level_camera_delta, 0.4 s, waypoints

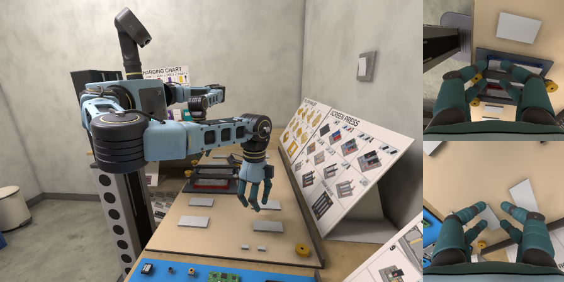R 96 340 481, -1 100 1, 66 0 75, 23, tips 19 -20 131, 19 20 131, -19 20 131, -19 -19 131. L -66 305 827, 0 100 0, 100 0 -3, 21, tips 19 19 131, 19 -19 131, -19 -19 131, -19 19 131. Base. Camera 410, -3 29 96, 100 9 0

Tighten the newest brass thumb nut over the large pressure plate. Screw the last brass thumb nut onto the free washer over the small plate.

R557513410500457500501t500499500i500500500m500500500r500500500 L466505477500426500500t500500501i500500500m500500500r500500500
